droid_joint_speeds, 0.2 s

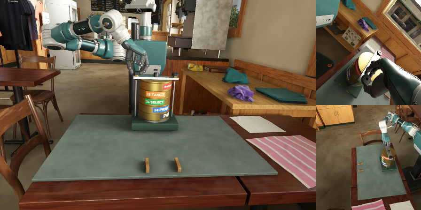R joints 113 63 -91 116 128 -73 -34, 403 -120 260, 0 -2 -100, 3 100 -2, 23, tips 11 28 123, 25 66 125, 6 66 125, -10 40 59, -21 40 54. Torso joints 564. Base. Camera 1266 -281 412, -90 28 -33, 28 96 6

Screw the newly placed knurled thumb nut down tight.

[0.32, 0.23, -0.14, 0.56, -0.95, 0.39, 2.00, 0.91, 0.000, 0.000, 0.000, 0.000, 0.000, 0.000, 0.000, 0.000, 0.000, 0.000, 0.000, 0.000, 0.000, 0.000, 0.000, -0.002, 0.000, 0.000, 0.00]
